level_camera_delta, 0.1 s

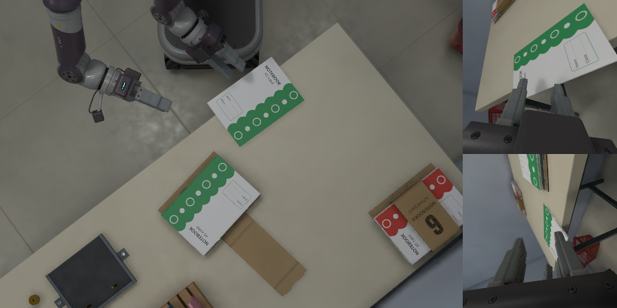R -160 1272 259, 88 32 -34, -28 94 18, 43. L 10 1320 361, 70 49 -52, -66 72 -22, 37. Base. Camera 1362, 0 99 11, 100 0 0

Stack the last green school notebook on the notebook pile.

R503495538494486486500 L493512502503517469500 B500500500
